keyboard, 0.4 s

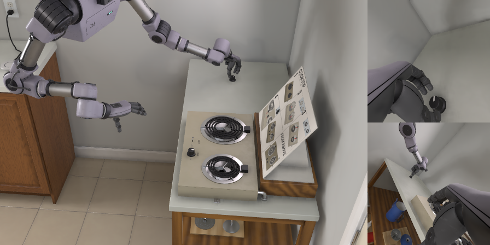R -212 1057 1385, 38 90 20, 71 -42 57, 96, tips 15 -12 123, 26 105 124, 5 106 125, -16 106 122, -40 102 103. L 277 1176 1961, 0 100 0, -66 0 -75, 42, tips 15 -18 124, 23 -75 125, 5 -75 126, -11 -40 66, -27 -38 59. Base. Camera 1219, 1 61 79, 100 -1 0

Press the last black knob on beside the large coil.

L> f16 x14 thumb 0 -3 0 index 0 6 0 middle 0 5 0
